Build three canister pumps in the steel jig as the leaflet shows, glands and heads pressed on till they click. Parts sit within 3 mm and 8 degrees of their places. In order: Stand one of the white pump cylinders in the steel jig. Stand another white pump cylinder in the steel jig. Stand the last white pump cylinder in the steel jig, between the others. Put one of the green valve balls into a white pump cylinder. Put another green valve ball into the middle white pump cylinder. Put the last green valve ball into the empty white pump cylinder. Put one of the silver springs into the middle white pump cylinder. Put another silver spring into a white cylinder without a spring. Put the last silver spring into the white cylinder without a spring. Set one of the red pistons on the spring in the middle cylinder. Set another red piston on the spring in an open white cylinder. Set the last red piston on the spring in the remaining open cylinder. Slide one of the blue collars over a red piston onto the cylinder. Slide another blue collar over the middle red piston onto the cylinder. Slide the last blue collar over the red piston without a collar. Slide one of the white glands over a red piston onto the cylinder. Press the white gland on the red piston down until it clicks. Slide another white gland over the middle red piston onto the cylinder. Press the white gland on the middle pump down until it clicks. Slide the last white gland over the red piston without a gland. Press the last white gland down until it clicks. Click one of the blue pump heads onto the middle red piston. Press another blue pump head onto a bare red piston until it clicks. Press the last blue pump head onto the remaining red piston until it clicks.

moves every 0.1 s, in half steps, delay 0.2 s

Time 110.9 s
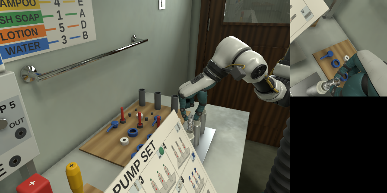C525 R534583388500600500400500501006t515531625i516560626m506545563r489542556l478542551e619576417

R502510499
R502508499
R502508499
R502508499
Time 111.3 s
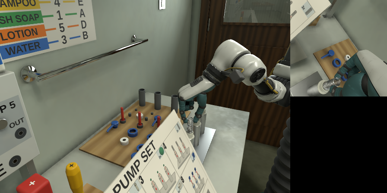C525 R534585388500600500400500501006t515531625i516560626m506545563r489542556l478542551e620577419

R502508499
R502510499
R502510499
R502510499
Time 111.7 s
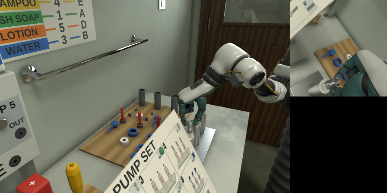C525 R534588388500600500400500501006t515531625i516560626m506545563r489542556l478542551e621577419

R502510499
R502510500
R502510500
R502508500
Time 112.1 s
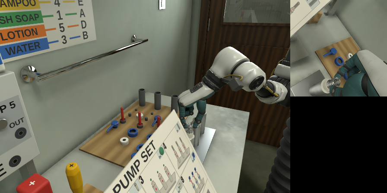C525 R534590387500600500400500501006t515531625i516560626m506545563r489542556l478542551e622577420

R502508499
R502506499
hold
hold
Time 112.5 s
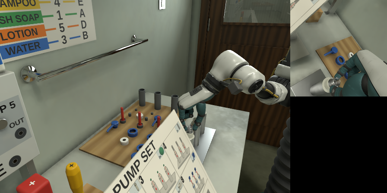C525 R534593388500600500400500501006t515531625i516560626m506545563r489542556l478542551e623578420

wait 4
R500498500
hold
hold
hold
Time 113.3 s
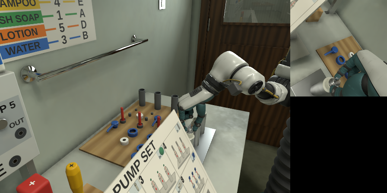C525 R534593388500600500400500501006t515531625i516560626m506545563r489542556l478542551e623578421

Rt502508498i501492498r500501500
Rt500502499i500498499r500501500
Rt500499500i500501500r500499500
Rt500497500i500503500r500499500
Rt500495500i500506500m500500501
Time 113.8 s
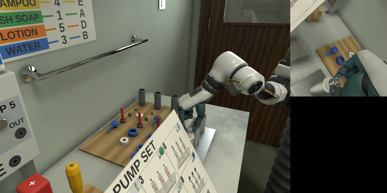C525 R534593388500600500400500501007t516531625i516561626m506545563r490543556l478542551e623578421

Rt500489500i500512499m500500502r500499502l500500503
Rt499494499i499508499m500499507r500499506l501498505
Rm500500506r500499505l501498506
Rt500501500m500500506l500499503
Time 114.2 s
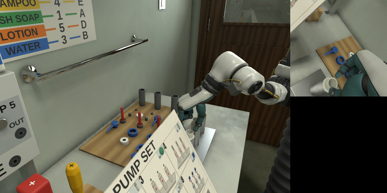C525 R534593388500600500400500501016t515525625i516567626m506545564r490541556l478542551e623578421

Ri500499500m500500505r500500502l500500502
R500494500m500499504r500500502l500500502
R496490507m500499503
R491486520r500500502
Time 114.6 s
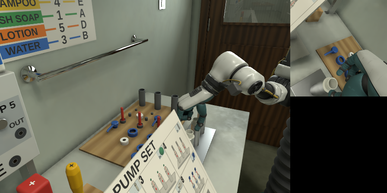C525 R534593388500600500400500501021t515522624i515572625m506544571r490540562l478540557e623578421

R479490540r500500502
R470494560r500500502l501499501
R460502576
R456506584r500500501
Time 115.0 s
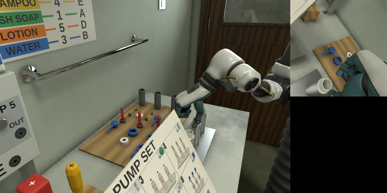C525 R532592391500600499400500501019t515523625i515571625m506543574r490540564l478540558e620577426

R453512589
R453514589
R453520587
R456522584
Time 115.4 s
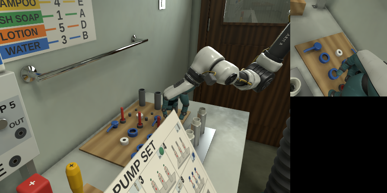C525 R523594408500600500400500501019t515523625i515571625m506543574r490540566l479539559e611572448

R464524569
R472524553
R484520529
R493514513502500500500
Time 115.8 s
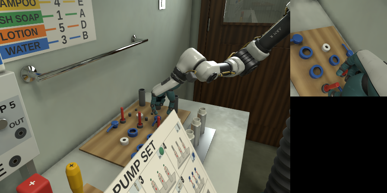C525 R514598424500600500400500501019t515523625i515571625m506543574r490540566l479539559e606562467

R500506502
hold
hold
R502508500t500506500i500495500
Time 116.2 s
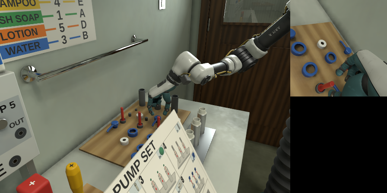C525 R511602428500600500400500501019t515523625i515571625m506543574r490540566l479539559e606561468

R502518500
R502526500t500506500i500495500
R500524498t500505500i500495500
R500518498t500505500i500495500
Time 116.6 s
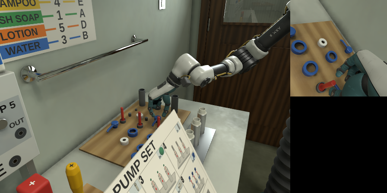C525 R511605428500600500400500501013t515528625i515567625m507543574r490540566l479539559e606561468

R500512498t499505500i500495500
R502504499500500502500t500505500i501495500
Rt500505500i501495500
Rt500506500i500495500
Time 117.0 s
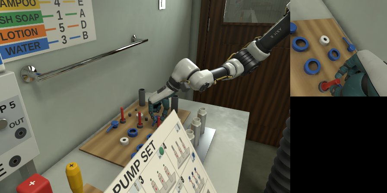C525 R511609428500600500400500501004t515533625i515562626m507543574r490540566l479539559e608563466

R500496500t500502499i500498499
Rt501506498i501494498m500500499r500500499l500500499
Rt501509496i502491496m500500497r500500497l500500497
Ri501491497l501500497
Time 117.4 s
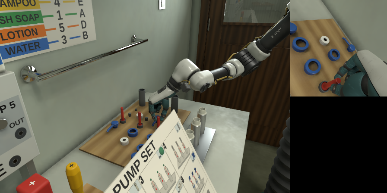C525 R511609428500600500400500501001t515536625i516559626m506543574r490540566l479539559e608563466

R502490499m500500497r500500497
R502480499m500500497r500500497l501501498
R502462499m500500497l500500498
R503442497500500498500m500500497r500500497l500500498
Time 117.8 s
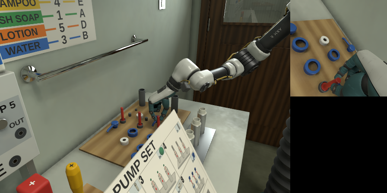C525 R511608428500600500400500501000t515536624i516559625m507543571r490540563l479539557e608563466

R513422491m500500497r500501497l500500498
R528414480
R545416468m500500497r500501497l500501498
R558424459500502500500
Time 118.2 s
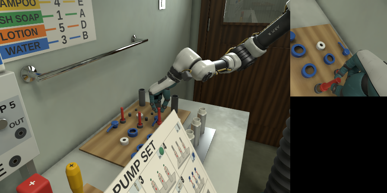C525 R513597427500600500400500501000t515536624i516559625m507544567r490541559l479540554e605559470

R568434451
R574446447m500501498r500501499l500501499
R576456443
R579464442
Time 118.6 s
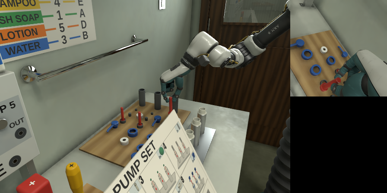C525 R524583420499600500400499502000t515536624i516559625m507544565r490541557l478541552e605557473

R576476445r499501499l500501499
R566488451
R549500463
R528508478
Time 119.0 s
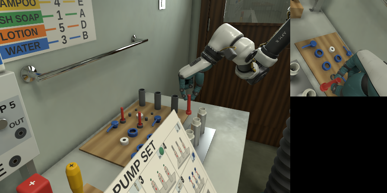C525 R539577410500600500400500502000t515536624i516559625m507545563r490542556l478542551e613570457

R513508491
hold
hold
hold
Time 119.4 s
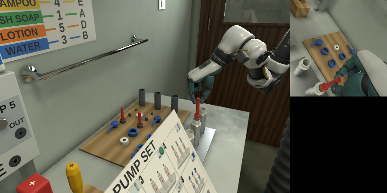C525 R544578406500600500400500502000t515536624i516559625m507545563r489542556l478542551e621576445

hold
hold
R501498496
hold
R501498496
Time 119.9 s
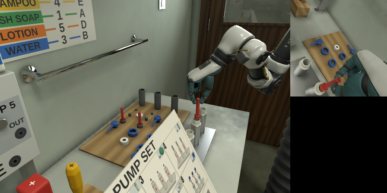C525 R544578406500600500400500502000t515536624i516559625m507545563r489542556l478542551e621576444

hold
hold
hold
R500498500
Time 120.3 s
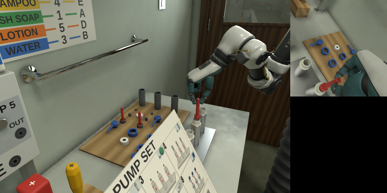C525 R544578406500600500400500502000t515536624i516559625m507545563r489542556l478542551e621576444

R500498500500498500500
hold
hold
hold
R502498499
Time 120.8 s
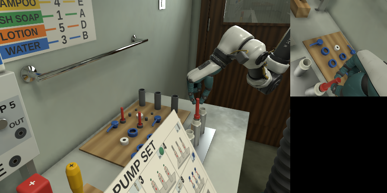C525 R543578406500600500400500501000t515536624i516559625m507545563r489542556l478542551e620576445

hold
R500500500502500500500
R500502500
R500506498
R502508499
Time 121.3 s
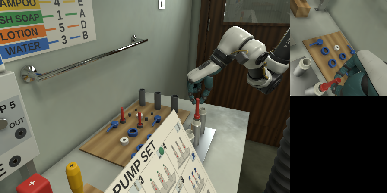C525 R543579406500600500400500501000t515536624i516559625m507545563r489542556l478542551e621576445

R502508499
R502508499
R502510499
R502510499t500508498i502491497r500501500
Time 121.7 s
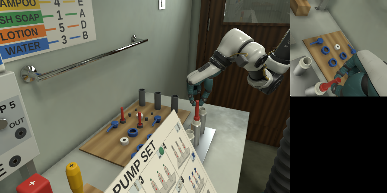C525 R543581406500600501400500501000t515536624i516559625m507545563r489542556l478542551e622576445

R502510499
R503510497
R503510497
R502510499
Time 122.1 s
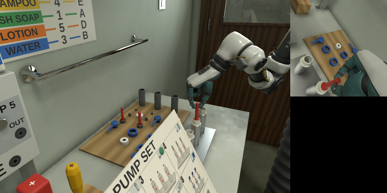C525 R544583406500600501400500501000t515536624i516558625m507545563r490543556l478542551e623576446

R502510499
R502510499t500506498i500494498l501499501
R502510499t501504499i500496499m500500502r500499502l501499502
R502510499m500499503r500499503l501499503
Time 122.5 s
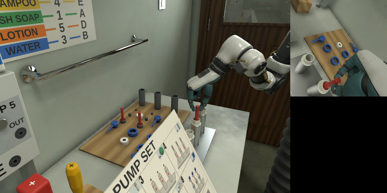C525 R544586406500600501400500501000t514536624i517558625m507545563r490543556l478542551e625577446

R502510499t501505499m500499504r500499503
R500508498r500499502l501499502
R500504498
hold
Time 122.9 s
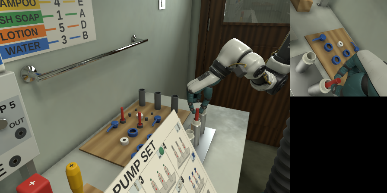C525 R544588406500600501400500501000t515536624i516559625m507544567r490542559l478541554e627577446

R502498499
R502498499
hold
Rt500502499i500497499
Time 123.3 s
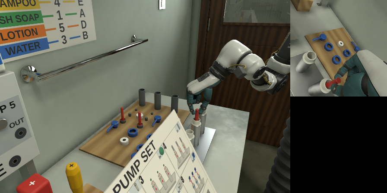C525 R544589406500600501400500501000t515536625i516559625m507544567r490541560l479540554e627577446

Rt500501500i500499500
Rt500498500i500502500
Rt500496500i500505500
Rt500488500i499511500m500500502r500500502l500500501
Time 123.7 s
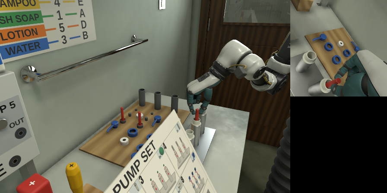C525 R544589406500600501400500501002t514535625i516559626m507544567r490541560l479540554e627577446

Rt500488500i499511500m500499503l500500502
Ri499507500m500499504l500500503
Rt501497500r500500502
Rm499500502r500500502
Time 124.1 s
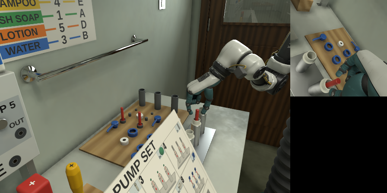C525 R544589406500600501400500501017t514524625i515570626m507543570r490541561l479540556e627577446

Rm499500502r500500502l500500502
R500490498500502500500r500500502
R500480498498506500500m500501502
R493462502498510501500l500499501
R479448511500512502500r500499501
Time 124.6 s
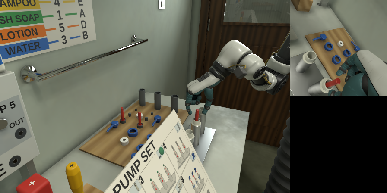C525 R544589406500600501400500501019t515523625i515571626m506542573r490541564l478540558e627577446

R454452525500514500500
R429472542500516500500r500499501l501500500
R414498554500516500500
R409512557500516500500
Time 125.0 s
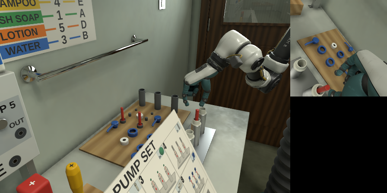C525 R540580409500600499400500509020t515523625i515571626m506543574r490541565l478539560e619574448

R411524556500514500500
R414530552500514500500
R414536552501516502500
R415542551501516502500
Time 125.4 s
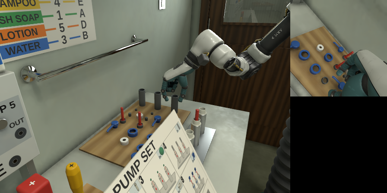C525 R522582420500600499402501520020t515523625i515571626m506543574r490540566l479539559e605564462

R417546549500514502500
R419550550500514502500
R428550546501514502500
R442548535501514502500
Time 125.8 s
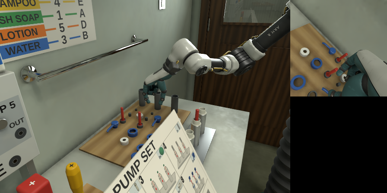C525 R505591430501600499404501529020t515523625i515571626m506543574r490540566l479539559e598561461

R462538521501510502500
R479526511501506502500
R495514503
R502504500500502500500
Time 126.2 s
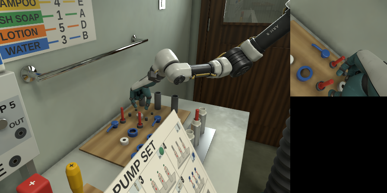C525 R492600438500600499408500538019t515523625i515571626m506543574r490540566l479539559e593560453

R502498499
hold
hold
R502506499501500502500t500506500i500494500
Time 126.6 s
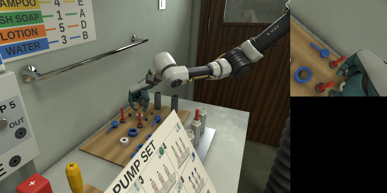C525 R491602439500600500408501540019t515523625i515571626m506543574r490540566l479539559e592560452

R502516500
R502526500t500506500i500494500
R502522500t500505500i501494500
R502518499t500505500i501494500
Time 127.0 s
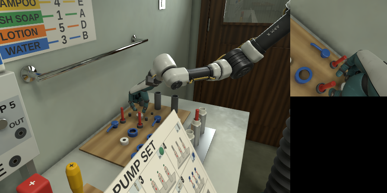C525 R491604439500600500408500540014t515527625i515567626m506543574r490540566l479539559e593560451

R502510499t500505500i501494500
Rt499505500i500494500
Rt499505500i500494500
Ri500494500
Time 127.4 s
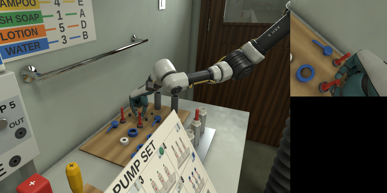C525 R491609439500600500408500540005t515533625i516561626m506543574r490540566l479539559e593561449

R502498500t501505498i501495498
R502498500t502509496i502492496m500500497r500500497l500500498
Rt502511496i502492496
Rt501511497i501490497m500500497r500500497l501500497
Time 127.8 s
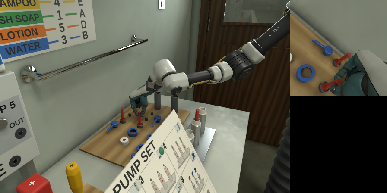C525 R491609439499600500408499540001t515534625i516557627m506543574r490540566l479539559e593561449

Rm500500497r500500497
Rm500500497l501501498
R504494501m500500497r500500497l500500498
hold
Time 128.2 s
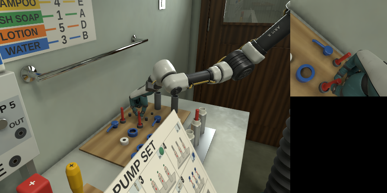C525 R491609439499600500408499540000t515536624i516558626m506544570r490540562l479539557e593561449

Rm500500497r500501497l500500498
hold
Rm500500497r500501497l500501498
hold
R502490499m500501497r500501498l500501498
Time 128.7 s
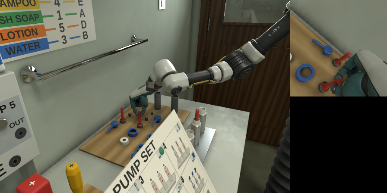C525 R491609439499600500408499540000t515535625i516557626m506544566r490541558l479540553e593561450

R502476499
R502454499500500498500
R502430500r499502499l500501499
R522418495
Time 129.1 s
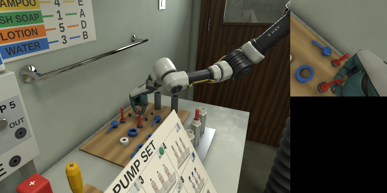C525 R491606439499600500408499540001t515535625i516557626m506545563r490542556l478541551e593561450

R557422486
R592438478
R607448476
R614454475
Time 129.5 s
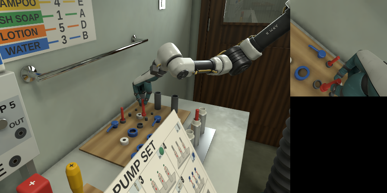C525 R498592437500600500408500540001t515535625i516557626m506545563r490543555l478542551e594559457

R614460473
R614464473
R615466471
R615468471
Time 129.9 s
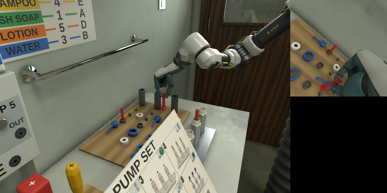C525 R519584433499600500408499540001t515535625i516557626m506545563r490543555l478542551e603557471

R617472470500498498500
R608478472
R591486474
R567496480
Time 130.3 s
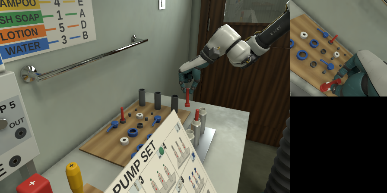C525 R542578428499600500408499539001t515535625i516557626m506545563r490543555l478542551e612558476

R541504486
R518506492
hold
hold
